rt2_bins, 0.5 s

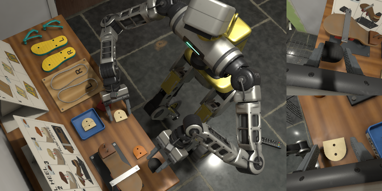R 427 -48 27, 15 59 -79, 97 -24 0, 73. L 482 243 182, 67 -4 -74, -6 -100 0, 47. Camera 804 501 1405, -33 -36 -88, -79 61 5

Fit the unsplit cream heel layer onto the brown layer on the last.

0 127 127 123 127 130 127 179 128 128 128 128 128 128 170
